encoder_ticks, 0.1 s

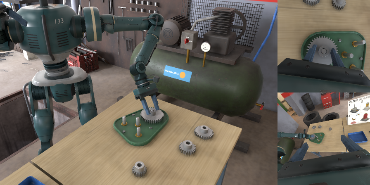R joints 76 42 -24 133 -89 87 37, 357 -84 468, 47 72 -50, 79 -60 -11, 110. L joints 15 91 -51 125 -150 51 88, 380 434 52, 51 22 -83, 43 -90 2, 49. Torso joints 430. Base. Camera 1238 142 671, -84 22 -50, 25 97 0
2917,2527,1779,3559,1039,3036,2466,110,2221,3084,1469,3467,336,2633,3049,49,430,0,0,2048

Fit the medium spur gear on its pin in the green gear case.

2918,2526,1778,3558,1039,3037,2466,110,2250,3111,1504,3460,426,2645,3004,62,430,0,0,2048
